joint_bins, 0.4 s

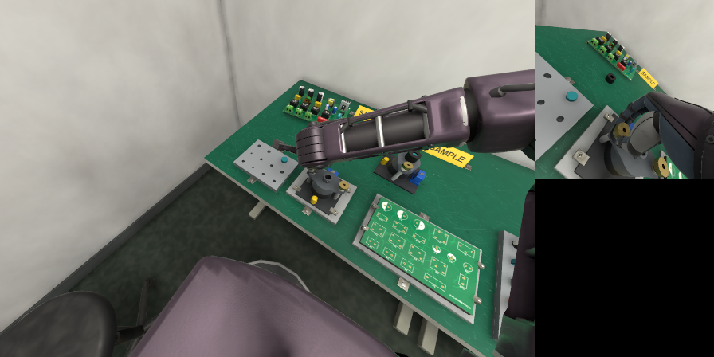R joints 113 2 -119 116 64 -73 124, 433 80 843, 0 0 -100, 100 -7 0, 14, tips 6 25 103, 20 49 105, 6 55 105, -8 36 47, -18 35 43. Torso joints 543. Base. Camera 111 37 1250, 47 27 -84, 51 -86 0

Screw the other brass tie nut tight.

133 121 124 125 135 129 140 1 129 128 127 128 128 128 128 128 128 128 128 128 128 128 128 128 128 128 128
